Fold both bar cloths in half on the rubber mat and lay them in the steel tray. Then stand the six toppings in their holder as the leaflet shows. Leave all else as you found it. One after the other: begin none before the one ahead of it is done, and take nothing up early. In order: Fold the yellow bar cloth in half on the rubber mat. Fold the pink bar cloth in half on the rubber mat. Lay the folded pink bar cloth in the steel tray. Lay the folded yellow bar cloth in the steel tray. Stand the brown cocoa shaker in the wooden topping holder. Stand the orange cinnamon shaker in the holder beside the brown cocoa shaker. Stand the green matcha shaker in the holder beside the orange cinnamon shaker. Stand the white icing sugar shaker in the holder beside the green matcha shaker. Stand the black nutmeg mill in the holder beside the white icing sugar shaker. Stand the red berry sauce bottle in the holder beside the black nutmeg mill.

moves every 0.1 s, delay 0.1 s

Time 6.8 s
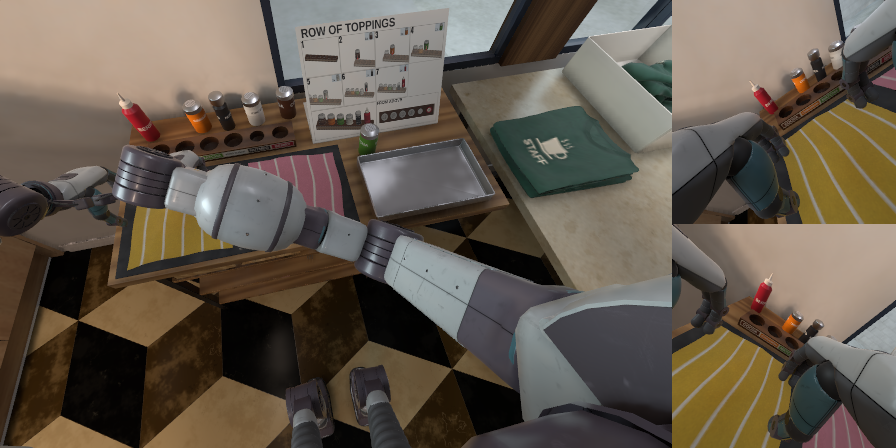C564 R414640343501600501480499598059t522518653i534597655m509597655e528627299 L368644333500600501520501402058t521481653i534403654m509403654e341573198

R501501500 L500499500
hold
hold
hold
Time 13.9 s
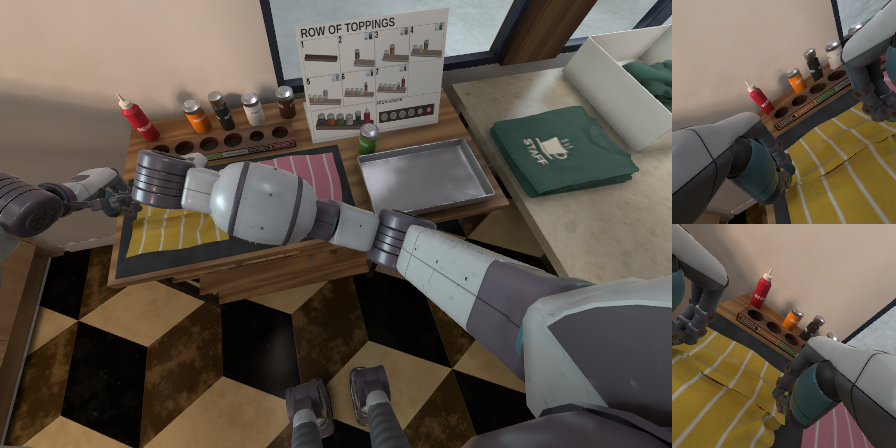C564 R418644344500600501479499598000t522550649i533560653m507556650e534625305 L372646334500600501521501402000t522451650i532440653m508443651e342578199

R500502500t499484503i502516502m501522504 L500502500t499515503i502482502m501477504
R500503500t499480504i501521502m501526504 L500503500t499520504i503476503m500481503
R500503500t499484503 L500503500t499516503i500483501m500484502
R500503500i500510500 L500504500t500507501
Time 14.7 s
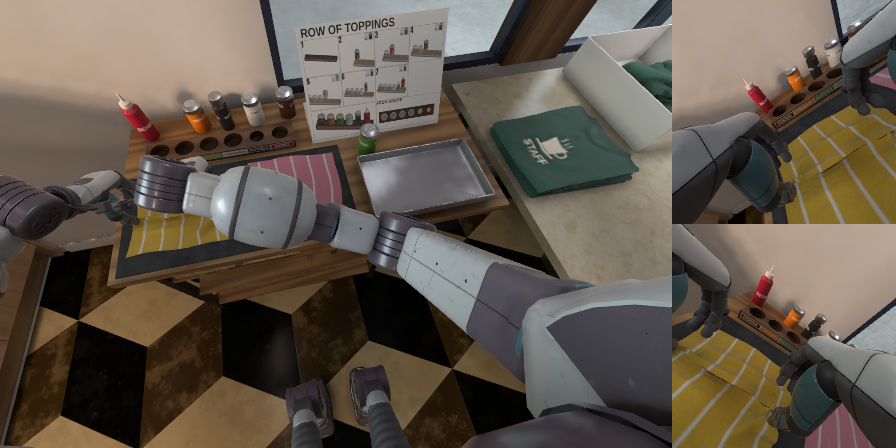C564 R417647343500600501479499598034t521530653i534585655m509585654e534626303 L373649334500600501521501402032t521469653i534416655m509416655e343578199

R498513494 L502513500
R500514497 L501514500
R500514499e504501498 L500514500
R500513500 L500513500
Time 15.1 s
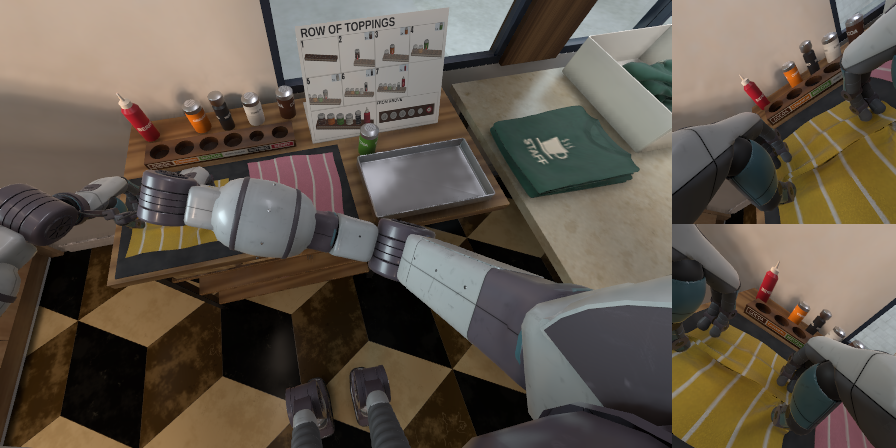C564 R417652340500600501479499598033t521531654i533585655m509585654e534628300 L373654333500600501521501402031t521468653i534416655m509416655e344581199

R500510501 L500510500
R500506500 L500506500
hold
Rt500499500
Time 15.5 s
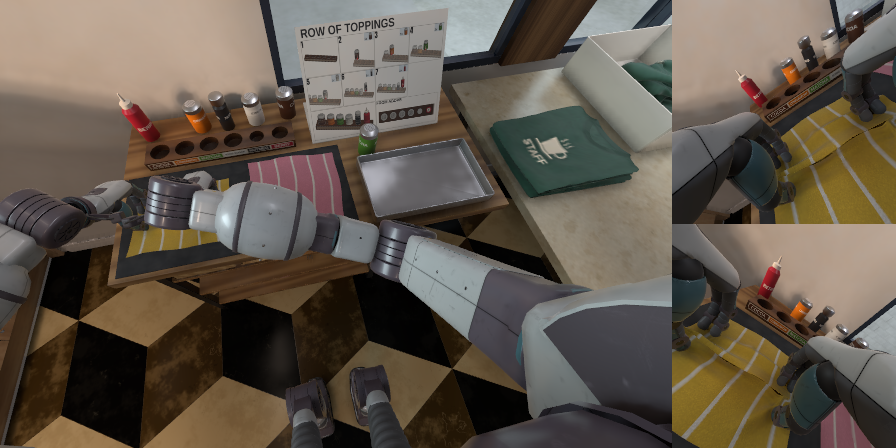C564 R417655340500600501479499598033t522532653i533585655m509585654e535629301 L373657334500600501521501402031t521467653i534416655m509416655e344583199

Lt501501501
Rt500502500i500498500m500498500 Lt501500501i500503500m500502500
Rt500506500i500494500m500495500 Lt501496500i500506500m500505500
Rt500509500i500491500m500492500 Lt501493500i499506500m500509500
Rt500507500i500494500m500495500 Lt501495500i499506500m500505500
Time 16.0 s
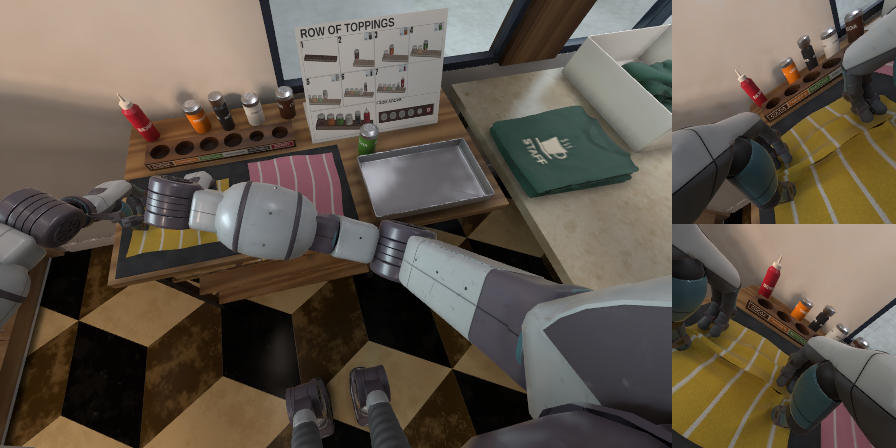C564 R416655340500600501479499598029t521533653i533583655m509582654e535629300 L373657334500600500521500402028t521467653i534419655m509418655e344583200

Rt500507500i500494500m500495500 Lt501500500i500507500m500505500
Rt500508499i500495500m500495500 L499505501t501495499i500503499m500502499
Rt501508498i500497499m500498499 Lt501488497i499505498m500505498
Rt501516496i499494498m499495498 Lt502481495i499507497m500507497
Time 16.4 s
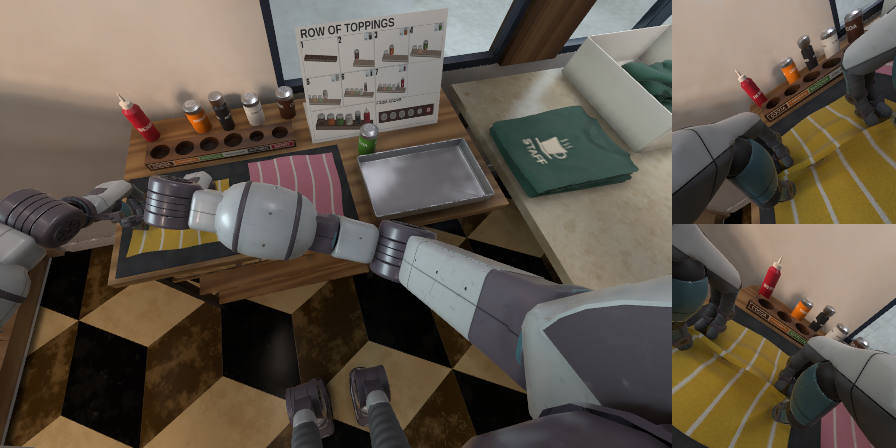C564 R416655340500600501479499598019t521535655i533574655m509575655e535629301 L373657334500600500521500402020t521466654i534426655m509425655e344583200

Rt502521494i499492497m499493497 Lt502481495i499506498
Rt502519495
Lm500503499
Rt501508497 Li500502500
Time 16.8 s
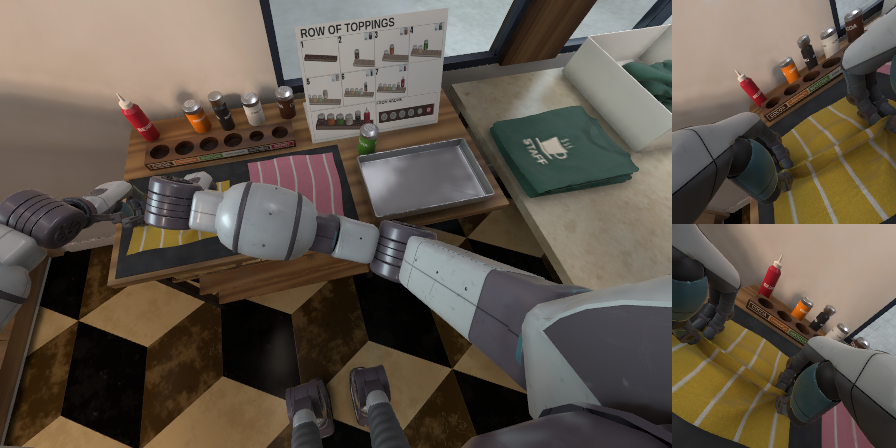C564 R417655340500600501479499598000t522548651i533568653m508569652e535629300 L373658334500600501521501402001t522452651i533431652m509431652e345583199

Rt500506498i500497500m500498500 Lt501492498i500503500
Rt500504499i500498500m500499500 Lm499503499
R500502501t501508498i499496499m500497499 Lt501491498i499503499m499504499
Rt501511496i499495498m500496498 Li499504499
R500503501t501512496 L499504500m500504499
Lt501490497i500505499m500505499
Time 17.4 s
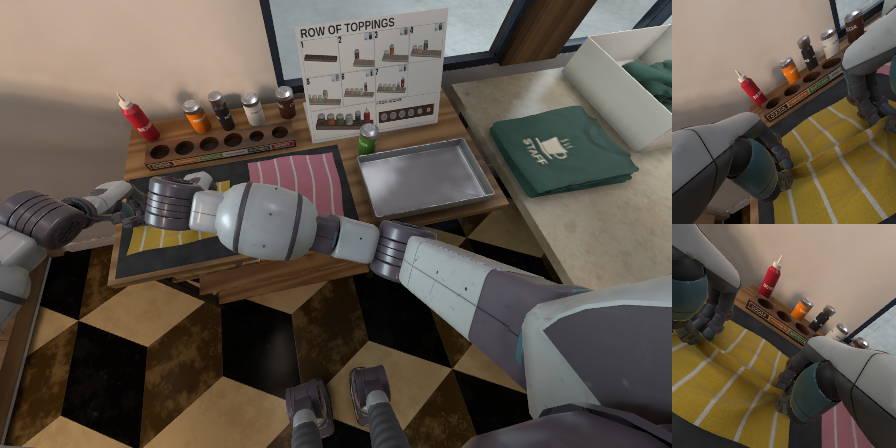C564 R417655340500600501479499598000t522548652i533568654m509569653e535629300 L373658334500600501521501402000t522452651i533432653m508431652e345583199

L499505500
Lm500505498
Lt501489497i499505499m500505498
Lt501488496
Li499505498m499506498
Li499506498
hold
L499504500
R500497501 L499498500t501487496
R500489501 L499491500
R499479501i499494498 L499481500
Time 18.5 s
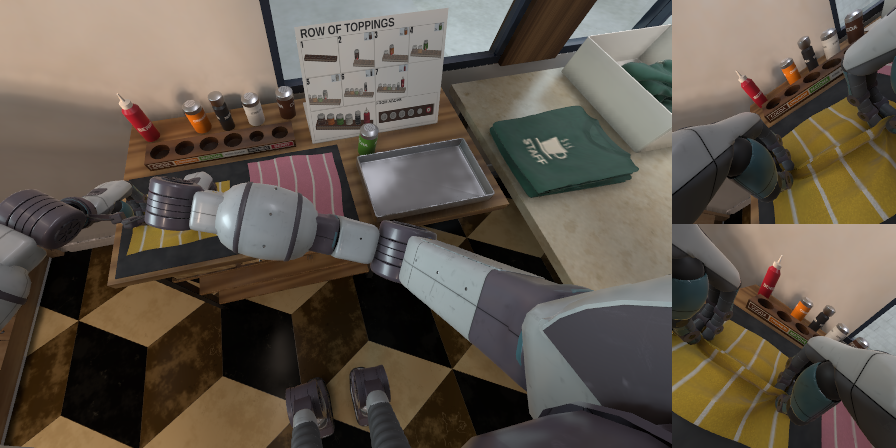C564 R417655340500600501479499598000t522549652i533569654m509569653e535629300 L373657334500600501521501402000t522452652i533434654m508433653e344583199

R499474501 L500475500m500505498
R500477500e496493508 L501476499
R501483500 L500482500i499506498
R500491500 L500491500t501487496
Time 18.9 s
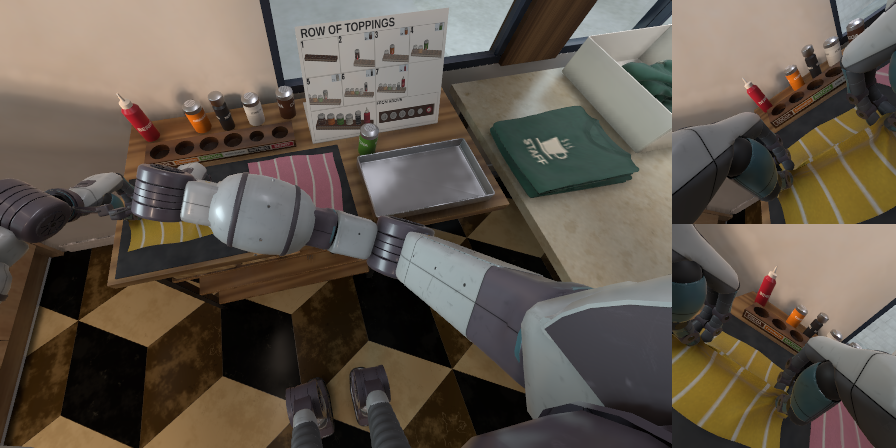C564 R417646340500600502479498598000t522549652i533569654m509569652e533627302 L373649334500600501521501402000t522452652i533433654m509434653e343578199

hold
Lm500506498
Li499507497
L500500500
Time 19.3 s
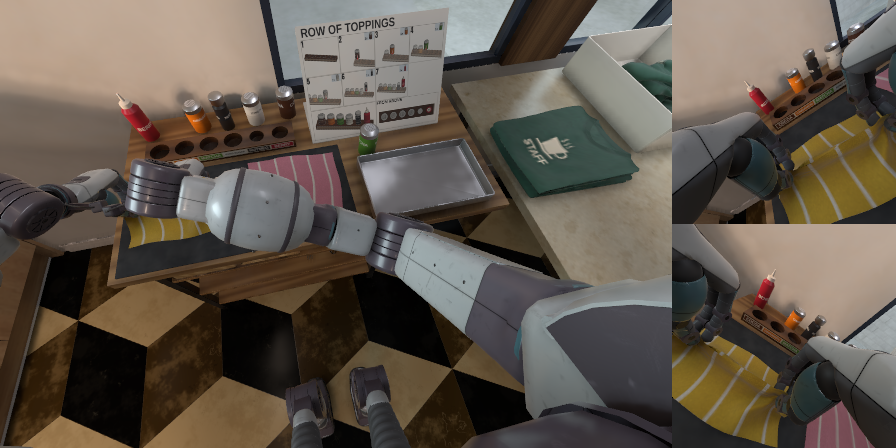C564 R417644340500600501479499598000t522549652i533569654m509569652e533626303 L373646334500600501521501402000t523451652i533433654m509434654e342577199

R501500500 Lm499507497
L500500500i498507498
R499494505 L499495504t500486495
R497486513 L498486510
R495476523499500500500 L496476519
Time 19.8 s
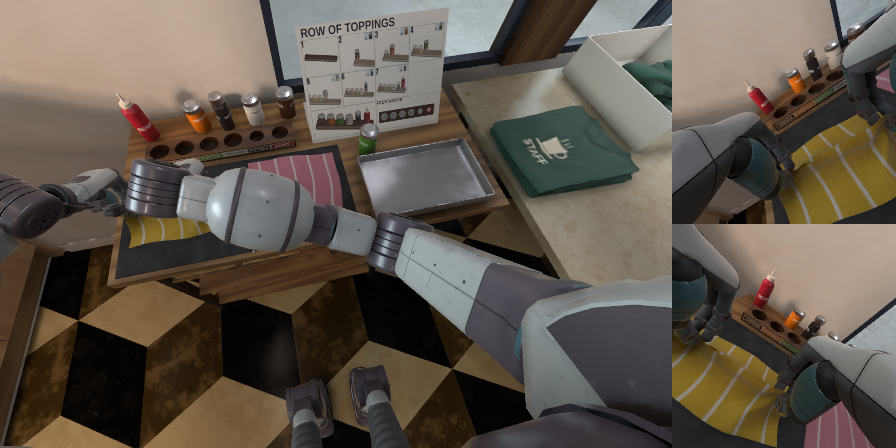C564 R417643341500600501479499598000t522549652i533569654m509569652e533626303 L373645334500600501521501402000t523452652i534434654m509434654e342577199

R494470530 L495469525
R493466535e487477523 L494466529499500500500
R492467537e492467533 L493466531
R492475539e495466533 L493475534
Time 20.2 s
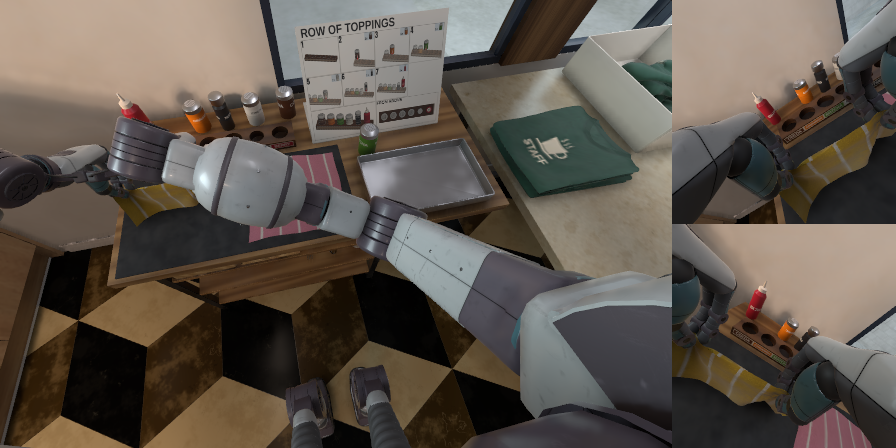C564 R414632351500600501479500598000t522549652i533569654m509569652e528619310 L371634343500600501521501402000t523452652i533434654m509434654e342579207

R492484540e495472524 L492484536
R495500529 L494500528
R497510514501500501500 L496509514502500501500
R501519495502500501500 L501518495503500501500
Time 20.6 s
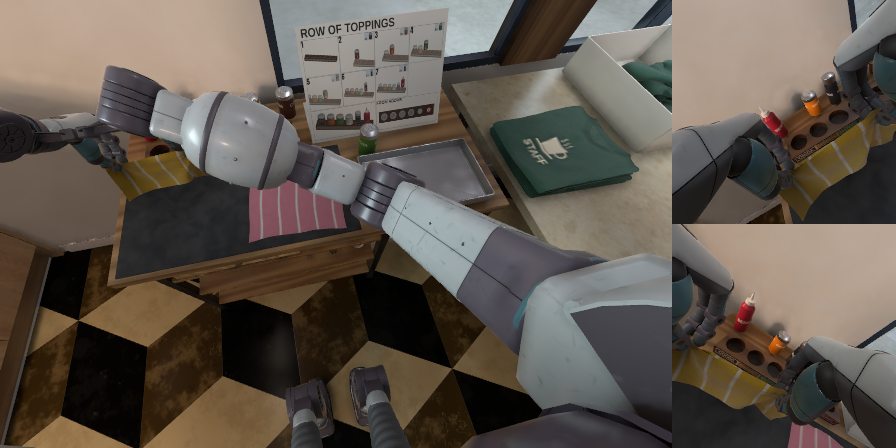C564 R411625366500600500479500598000t522549652i533569654m509569652e525608320 L368627356500600500521500402000t523452652i533434654m509434654e345584220

R504520481504500501500 L504520481504499501500
R506521471505500501500 L506521472505500501500
R507521467505500501500e516519487 L507520468505500501500
R507520466505500501500 L507520466505500502500
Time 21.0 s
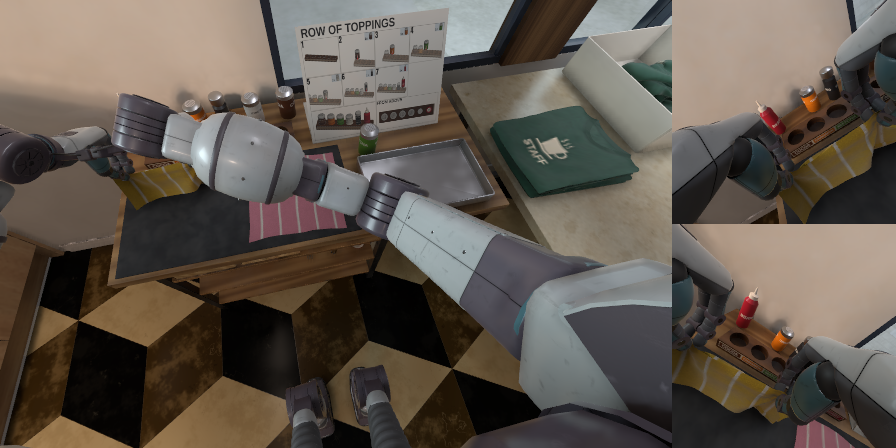C564 R412633361499600505479495598000t522549652i533569654m509569652e529614316 L369635352499600505522505402000t523452652i533434654m509434654e345585212

R507519466506500501500 L507520466505500501500e494482463
R508519466506500501500m500496499 L508521466506500501500e495482465
R507519466506500501500 L507519467506500501500
R507520467506500501500 L508520467506500501500
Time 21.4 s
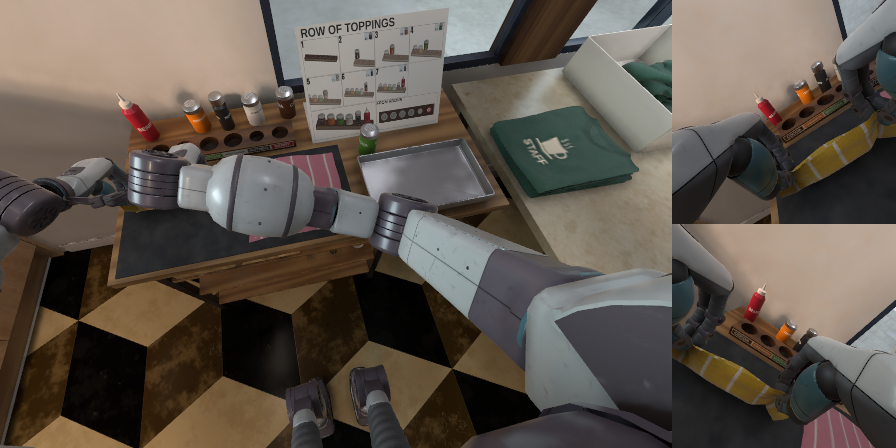C564 R415640348497599513479487597000t522549651i533569654m509569653e535621310 L372643338497599512522513403000t523452652i533434654m509434654e343578197

R507519468507500501500m499495498e512513485 L507518469507500501500
R507519469507500501500e512511487 L507520469507500502500
R506517471507500501500e510514482 L507519471507500502500
R505515474506500501500e508516478 L505516474507500502500
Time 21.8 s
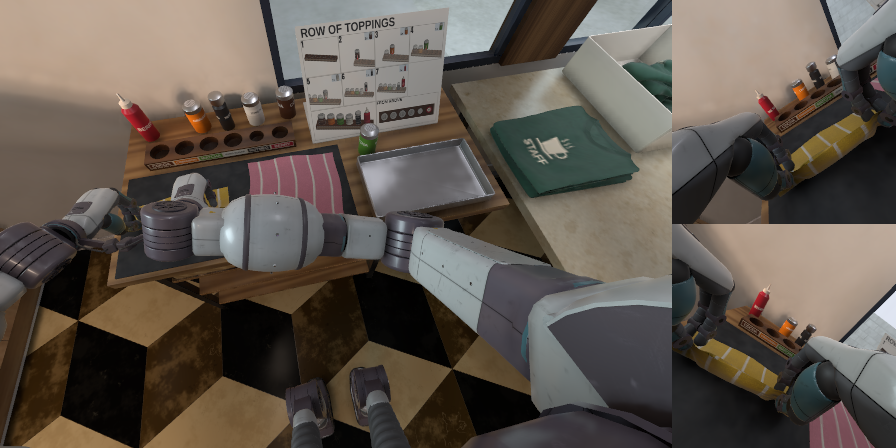C564 R418648335495597522479477595000t522549652i533569654m509569653e540627304 L375650326495597522521522405000t523452652i533434654m509434654e344575184

R504513477506500501500e507513482 L505513478506500501500
R503508485504500501500 L503509485504500501500
hold
hold
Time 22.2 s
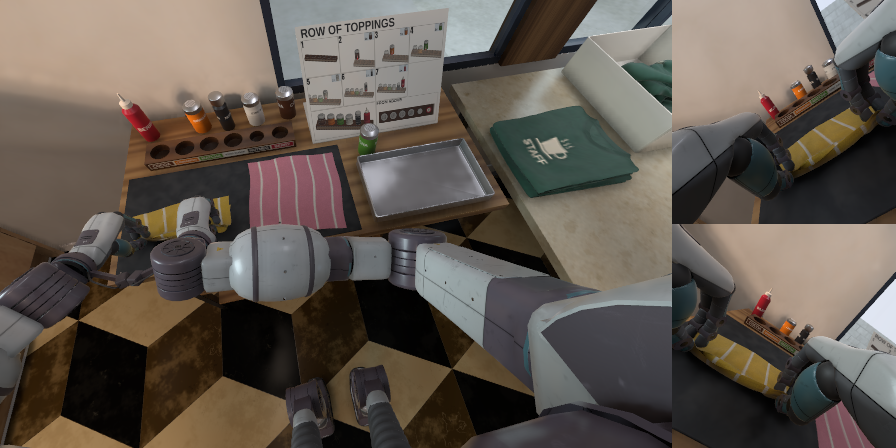C564 R420653327493595530480470593000t522549652i533569654m508568653e543632298 L377655318494595529521530407000t523452652i533434654m509434654e349579172

hold
hold
L500500499
Rt501509497i499495499m500498499 Lt500488496i499505498m499504497
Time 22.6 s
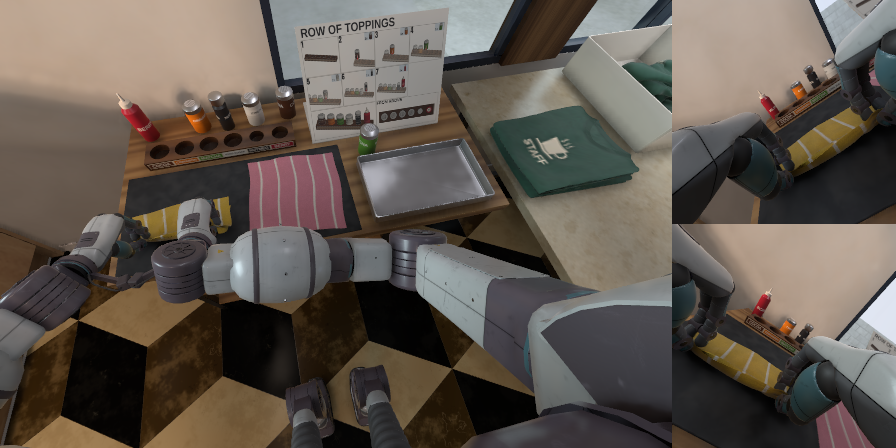C564 R420653326493595530480469593000t522549652i533569654m508568653e543632297 L377655317493595530521531407000t523452652i533434654m509434654e350579171

Rt500498500i500504500m500506501 L500500500t500500499i500495500m500494500
R500499500t499484502i500515501m501517502 L500499500t499515501i500486501m500484501
R500498500t499478502i500514500m501518501 L500498500t499522501i500482500m500483500
R500497500i500515500m500514500 L500497500i500485500m500483501
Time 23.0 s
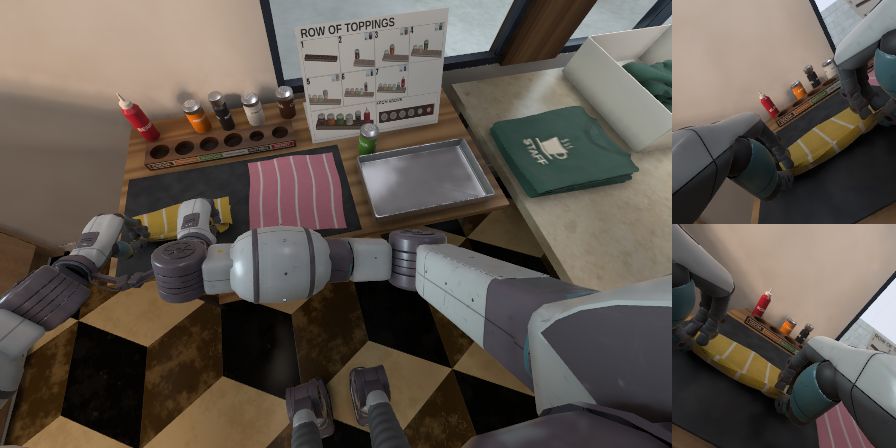C564 R420653326493595530480469593009t522545652i533574654m509576654e543632297 L377655317493595530521531407006t522454652i533428654m509427654e350579171

R500497500m500506500 L500497500i500490500
R500496500 L500497500t500504500
R500496500 L500496500
R500496500t500499500 L500496500i500499500
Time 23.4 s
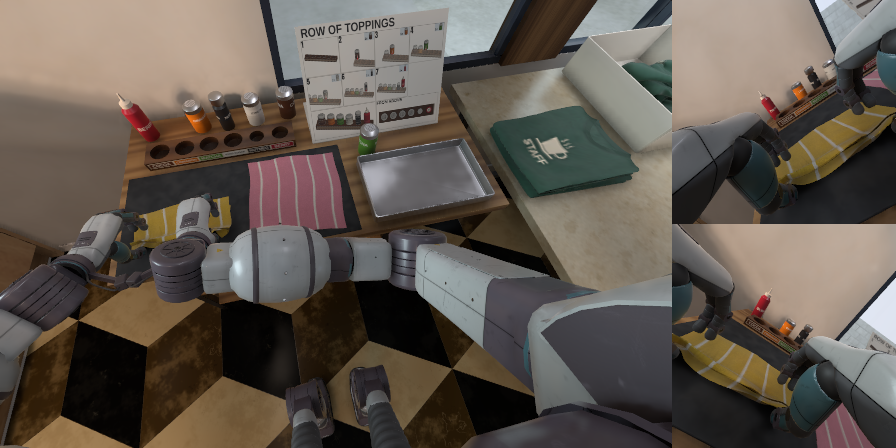C564 R420652326493595530480469593041t521528653i533589654m509589654e542632297 L377654317493595530521531407041t522473653i533412655m509411655e349578171

R500496500 L500496500
R500494500499500499500 L501494500498500499500
R501491500495500499500 L500491500495500498500
R502488500491500498500 L500487500491500498500
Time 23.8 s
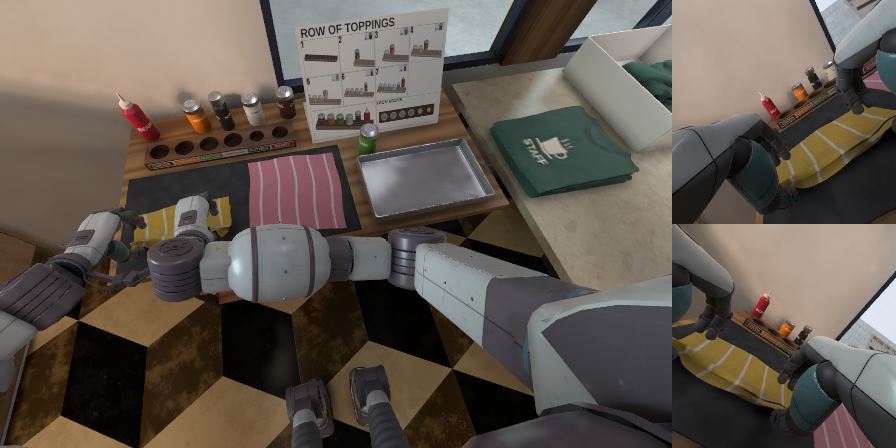C564 R420650326494595529479470593042t521527653i533589654m509589654e542631298 L377652316493595529521530407042t522474653i534411655m509411655e348576172

R504485500486500497500e492496504 L500483499487500497500
R504482500485500497500 L500482498485500497500
R503484500487500497500 L500484498487500497500
R502490498491500498500 L500490498491500498500
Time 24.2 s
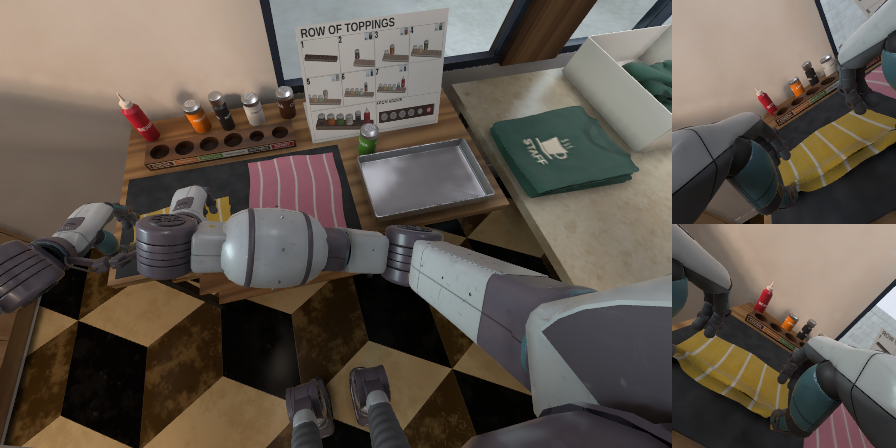C564 R421644325497599514479486597042t521527653i533589654m509589654e539630299 L377646315497599514522515403043t522474653i534411655m509411655e339560182

hold
L499498499498500500500
hold
R500500501
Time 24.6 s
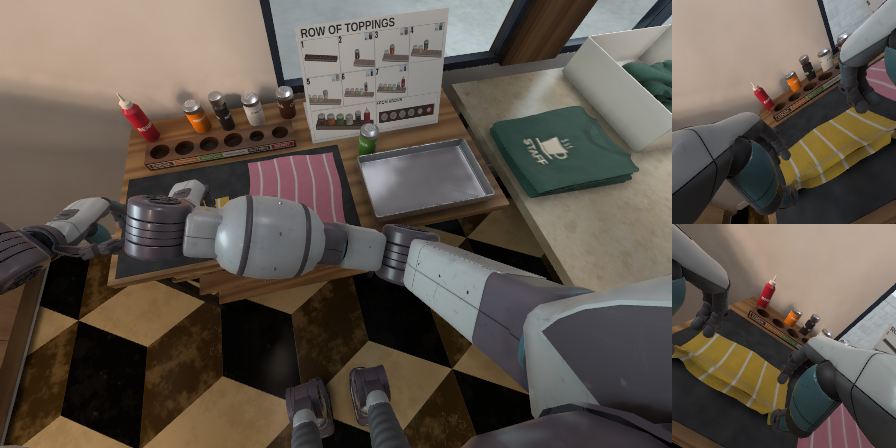C564 R422641324498600506478494597042t521527653i533589654m509589654e537630299 L377644315499600506522506403043t522474653i534411655m509411655e337554186

hold
hold
R499503508501500500500t500499500i500501500m500502500 L499503508501500500500t500501500i500499500m500499500
R498506518502500500500t500495500i500505500m500505500 L497506517502500500500t500504500i500495500m500495500
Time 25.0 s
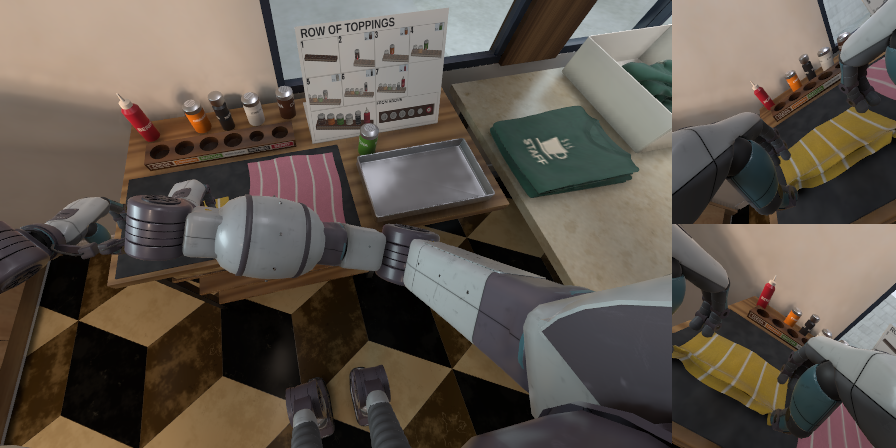C564 R422641325498600506478494597042t521527653i533589654m509589654e537630299 L377644315499600506522506403043t522474653i534411655m509411655e337554186

R496509529503500500500t500492500i500508500m500508500e504494510 L495509526503500500500t500507500i500492500m500492500
R495510534503499501500e505493512 L494510532503500501500
R495512537503499501500e506493512 L495512535504499501500t500504500
R496513536503499501500e505494509 L495512534504499501500
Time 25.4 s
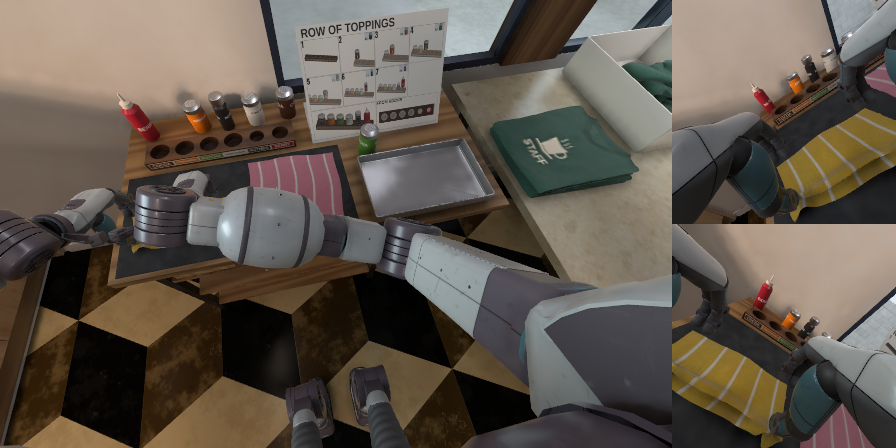C564 R420644335498600509478491597056t521520653i533596654m509596654e538628302 L375647324498600509522509403055t521480653i534404655m509403655e341570188

R497513530503499501500e504496506 L495513528
R497516522503500501500e504498503 L496516521502500501500
R499518511502500501500 L498518511502500501500
R499516504 L499516504
